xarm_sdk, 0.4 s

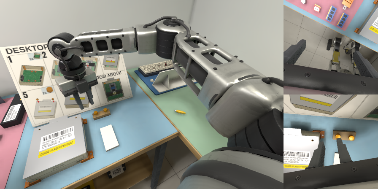R 502 -112 85, 0 0 -100, 7 -100 0, 28. L 371 253 256, 0 0 -100, 0 -100 0, 110. Head -40 38. Camera 106 -55 393, 60 -51 -62, -64 -77 0
right.set_servo_cartesian([502.0, -111.7, 84.6, -179.8, -0.2, 3.8])
right.set_gripper_position(217)
left.set_servo_cartesian([371.1, 253.0, 256.5, 180.0, 0.0, 0.1])
left.set_gripper_position(850)
head.move(-39.9, 38.0)

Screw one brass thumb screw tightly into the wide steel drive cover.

right.set_servo_cartesian([493.8, -132.6, 55.1, -180.1, 0.1, 6.8])
left.set_servo_cartesian([371.2, 253.0, 256.4, 180.0, 0.0, 0.2])
head.move(-39.8, 38.1)
